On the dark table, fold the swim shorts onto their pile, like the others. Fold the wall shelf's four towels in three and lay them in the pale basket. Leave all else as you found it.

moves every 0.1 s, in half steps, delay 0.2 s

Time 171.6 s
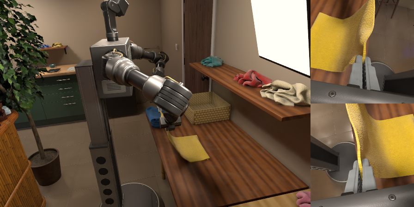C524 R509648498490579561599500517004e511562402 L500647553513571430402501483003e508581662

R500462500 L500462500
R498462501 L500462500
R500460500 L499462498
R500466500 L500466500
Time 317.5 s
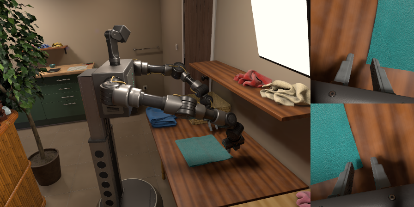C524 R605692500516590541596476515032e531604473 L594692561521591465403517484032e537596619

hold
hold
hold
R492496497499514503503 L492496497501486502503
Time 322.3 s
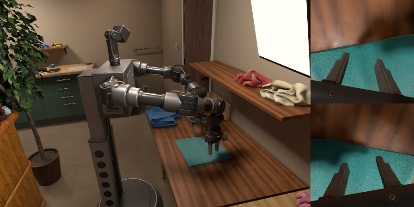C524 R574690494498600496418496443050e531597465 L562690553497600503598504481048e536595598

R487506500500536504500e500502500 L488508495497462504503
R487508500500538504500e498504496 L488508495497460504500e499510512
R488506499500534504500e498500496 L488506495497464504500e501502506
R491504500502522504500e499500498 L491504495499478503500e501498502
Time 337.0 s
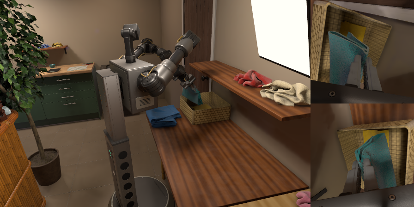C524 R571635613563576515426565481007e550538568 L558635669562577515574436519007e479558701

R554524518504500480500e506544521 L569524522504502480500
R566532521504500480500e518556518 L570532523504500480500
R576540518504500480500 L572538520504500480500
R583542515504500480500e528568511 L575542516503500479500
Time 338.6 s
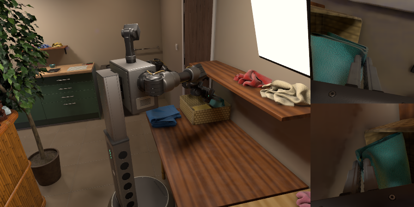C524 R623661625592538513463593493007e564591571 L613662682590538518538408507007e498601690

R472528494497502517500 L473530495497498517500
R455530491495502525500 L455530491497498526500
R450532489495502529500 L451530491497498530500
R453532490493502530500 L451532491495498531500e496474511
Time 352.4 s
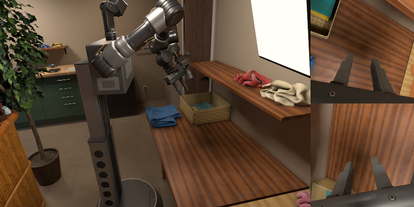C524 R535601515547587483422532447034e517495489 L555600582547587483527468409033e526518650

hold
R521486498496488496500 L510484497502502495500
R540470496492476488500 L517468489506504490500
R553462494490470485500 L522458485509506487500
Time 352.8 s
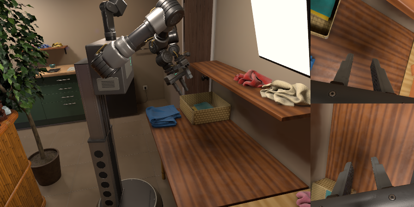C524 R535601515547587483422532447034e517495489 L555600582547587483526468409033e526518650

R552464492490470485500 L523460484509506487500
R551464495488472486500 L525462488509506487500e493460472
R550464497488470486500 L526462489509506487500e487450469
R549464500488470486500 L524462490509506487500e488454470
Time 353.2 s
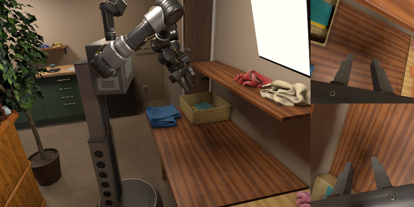C524 R544595514557581487436534432034e516494484 L558594580553584486521471407033e526514646

R547466497491470487500 L522464489507504488500
R547466497491470487500 L523464488507504488500
R545470496491470487500 L522466487509506487500
R545470496490470485500 L522468487509506487500
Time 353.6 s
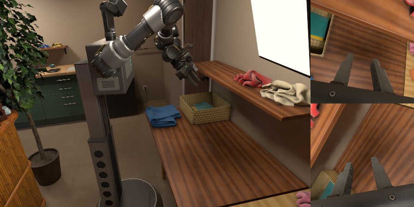C524 R554587514566575494454534418034e514493475 L563586578560579488515475404033e524505641

R544468498490470485500e491508442 L523470488509506487500
R542468499488470486500 L523470488506506486500e489472474
R539468498488470486500 L523470488508506485500e484462472
R537470497490470485500 L522470489509504487500e487470473
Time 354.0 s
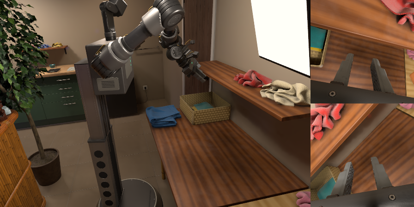C524 R563582513573568503476531408034e513495464 L568580575566574490509479403033e523502637

R538470495491470487500 L522470487509504487500e493482477
R538472495491470487500 L524472486507506488500e496488482
R537474497491470487500 L525474488507506488500
R535474498490468485500 L524474490507506488500
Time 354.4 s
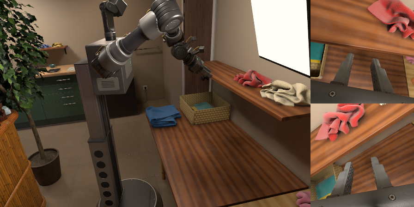C524 R571575513578561514498525403034e511499451 L573574573573568492504484401033e520496631

R535474498488470486500 L522474489509506487500
R532474497488470486500 L521474488508506485500
R531474496490470485500 L521476488508506485500
R529476495490468485500 L523476488507504488500
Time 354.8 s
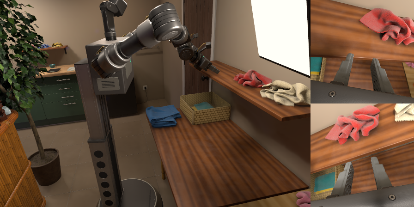C524 R579570512579556526520517403034e508506438 L578569571578562492498490401033e520495628

R529476495490468485500 L524476486507504488500
R530476497490470485500 L522478487509506487500
R528476497491472487500 L522480489507506488500
R515486499494482492500 L513488496505504491500
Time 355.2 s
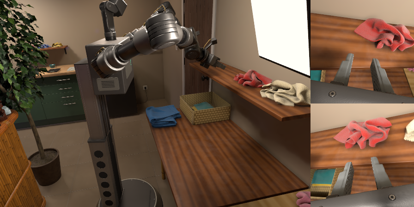C524 R585565511577550539541507409034e505513429 L582564568583555493494496400033e520494625

hold
R499498503499498498500
L498498501
hold
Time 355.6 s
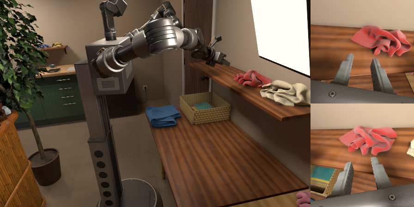C524 R589562510575547546553500415034e504516426 L585561566586550492491500400033e520494624

hold
hold
hold
R501502502 L501502502
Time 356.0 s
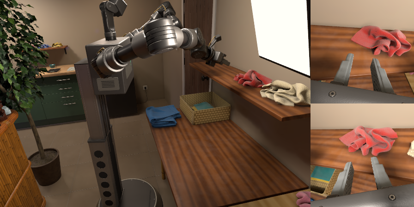C524 R589562511575547547553500415034e504516426 L585561567586550492491500400033e520494624

hold
hold
hold
R478506495504496498500e487506482 L520512499501512502500
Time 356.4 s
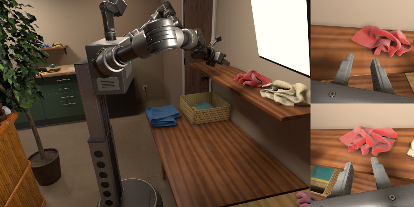C524 R589562511575547547553500415034e504516426 L585561567586550492491500400033e520494624

R454514494506492495500e476520465 L538524499501524502497
R444522494507490492500 L547530501501530502500
R445524498507490492500 L547528499501534502500
R445524496507490492500 L546528497501534502500
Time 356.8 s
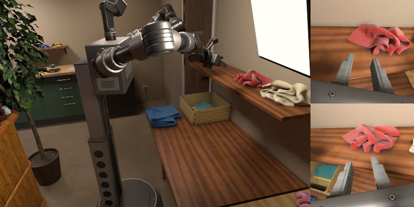C524 R583564510574544550556501417034e502517422 L590564566585551484482500402030e522498629

R446524495507490492500 L542526495498534501500
R446526495508490494500 L538526495498534501500
R449528496508490494503 L535526494501534502500e504544540
R450528498507488492500 L532526493501532502497e504538527
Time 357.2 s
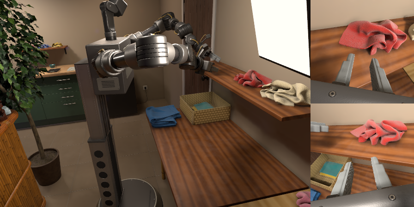C524 R572569509573537557561501421034e496526414 L599570566578553466460500408030e525509643

R452530497507488492500 L530526492501534502500e507536519
R454530498507490492500 L524526490500534500500
R455530500509490491500 L522526489500532500500
R455532500508490494500 L518526491500528500500
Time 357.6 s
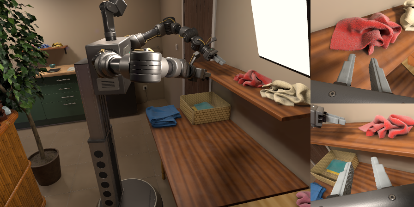C524 R563575508570531564567502426034e490536407 L605575564568554451441500419027e526517649

R457532499508490494500 L515524490501524502500
R458534501507490492500e479540486 L513524489501522502500
R460536500507490492500 L513524487500520500500
R461536502507490492500 L513526487500518500500
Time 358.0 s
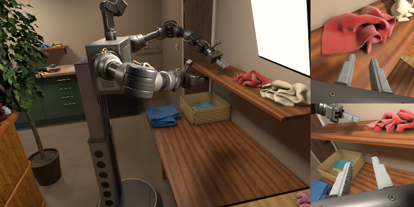C524 R554581508567524570572502430037e485546403 L609581562557555439427500432027e528524649

R462536505508490494500 L513524487500516500500
R462540508508490494500 L512524488501516502500
R462540508507492492503 L510522484500518500497
R463542507505492493500 L510524484500518500500
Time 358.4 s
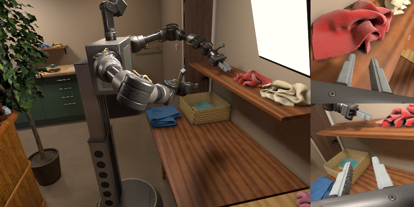C524 R546588509564517575576502435037e481554401 L611586559549555433419500441027e530529646

R466544508505490493500 L509522482500518500500
R467544510508490494500 L505522482501518502500
R470542511508492494500 L503520483500516500500
R481526507504494496500 L500514487500510500500
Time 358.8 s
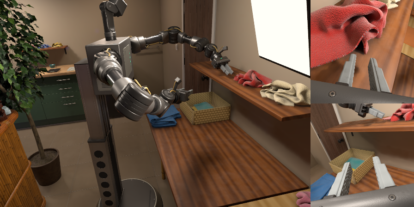C524 R539597511559511580580500440040e479563401 L613590556540556427412500452024e533534641

hold
R498500501
hold
hold
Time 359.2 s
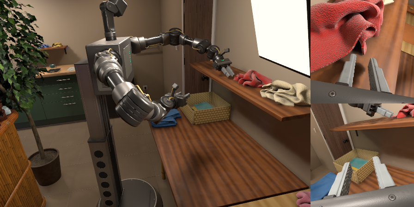C524 R536602512557507582582500443040e479568402 L614592553535556425409500458024e534536637

hold
L505502488
L510504479
L511504472
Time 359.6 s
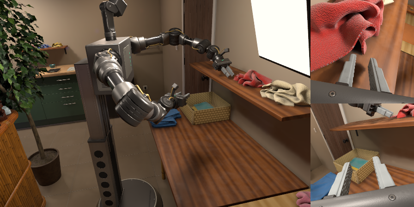C524 R536602512557507582582500443040e479568402 L614592554535556425409500458024e534536638

L514504473
L513504471
L512504474
L512502474
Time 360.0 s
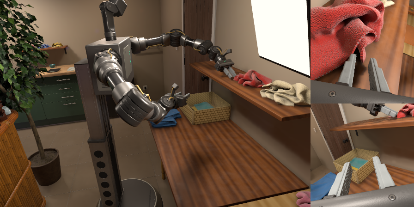C524 R536602512557507582582500443040e479568402 L616593548535556425409500458024e536538632

L512502474
hold
L503500492
hold
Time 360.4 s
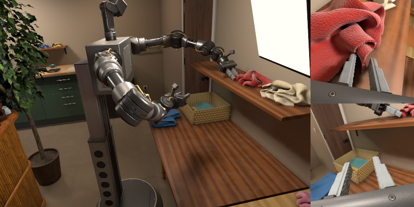C524 R536602512557507582582500443040e479568402 L618594543535556425409500458024e537540626

hold
L499500503
hold
hold
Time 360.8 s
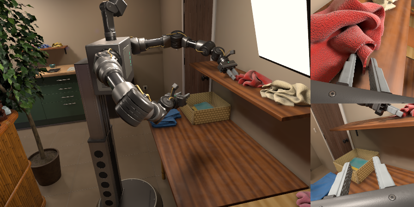C524 R536602512557507582582500443040e479568402 L619594543535556425409500458024e537540624

L501500502
hold
hold
hold
L499500498500500500494
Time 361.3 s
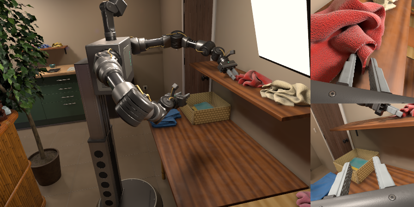C524 R536602512557507582582500443040e479568402 L619594543535556425409500458024e537540625

L500500496500500500490
hold
L502500495500500500491
L502500495
L501500493
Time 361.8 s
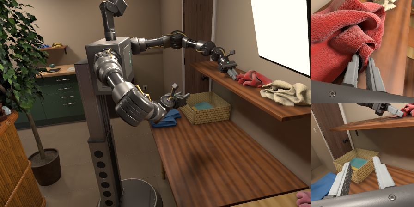C524 R536602512557507582582500443040e479568402 L619594542535556425409500458014e537540624

hold
L499498498
hold
L500498500500500500497
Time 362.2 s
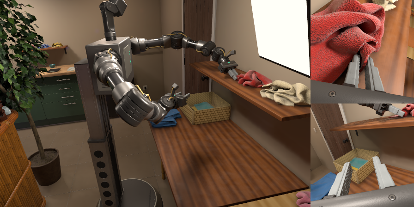C524 R536602512557507582582500443040e479568402 L619594541535556425409500458012e537541623

L500500500500500500497
hold
hold
L500500500500500500495
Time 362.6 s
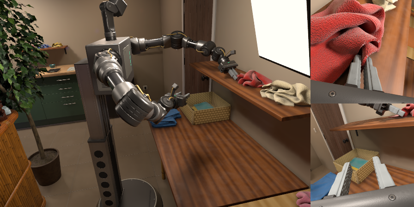C524 R536602512557507582582500443040e479568402 L619594541535556425409500458007e537541623

hold
hold
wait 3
L498472501503500501500
L496446502506498504500
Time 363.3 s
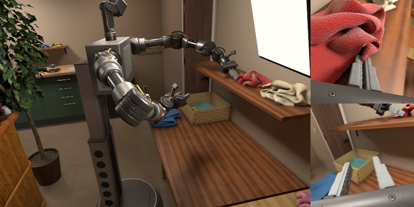C524 R536602512557507582582500443040e479568402 L619594541535556425409500458003e537541623

L493430504509496505500
L490432503509496505500
L488432504511498504500
L488434504510498506500
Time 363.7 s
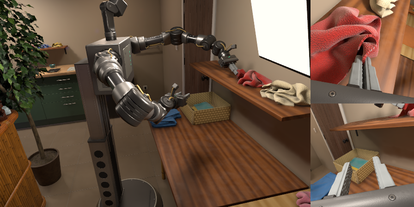C524 R536602512557507582582500443040e479568402 L618584542535560428410500456003e536534622

L488438504510496506500
L487438504509496505500
L483438506511496504500
L481440507512496505500
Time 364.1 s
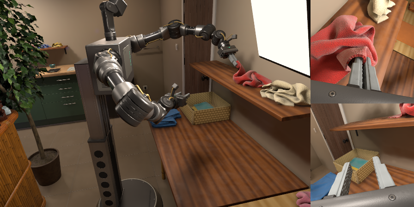C524 R536602512557507582582500443040e479568402 L616571542534566433411499454003e534523621

L478440511516492505500
L477438516520488504500
L469436522521486503500
L460434527522486505500
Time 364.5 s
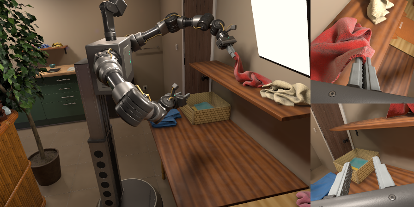C524 R536602512557507582582500443040e479568402 L612559544535572440413501451003e530512618

L453434532522484505500
L450436534524484504500
L446442536524484504500e446426482
L444446535524486504500e444430481
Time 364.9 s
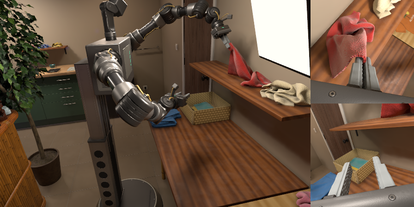C524 R536602512557507582582500443040e479568402 L604546550538581456419507442003e523497615

L442456536522486505500
L441466534523484506500
L440478532523484506500
L439486530524484508500
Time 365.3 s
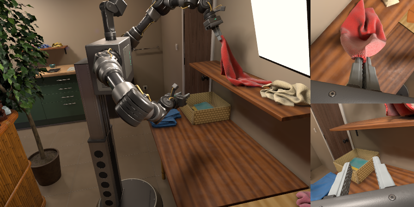C524 R536602512557507582582500443040e479568402 L593536557540588473425515436003e512484613

L436492529524484508500
L431494527524482508500e465474470
L426494526524482508500e466478472
L423494525525482510500e463476467
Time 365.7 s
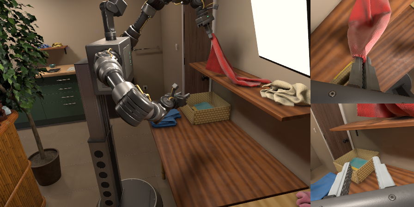C524 R536602512557507582582500443040e479568402 L581534563538592492431522431003e503476608

L425496524525482510500e460476460
L428498522525482510500
L434498519525484510500
L440498519524484508500e460488446
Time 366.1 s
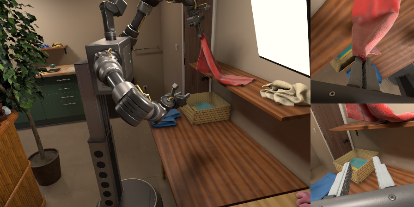C524 R536602512557507582582500443040e479568402 L566532568532594511439530427003e496471603

L447504515520486508500e467492456
L453512512513488509500e480496472
L457522512511490508500e493498486
L460532513511490508500e500502491
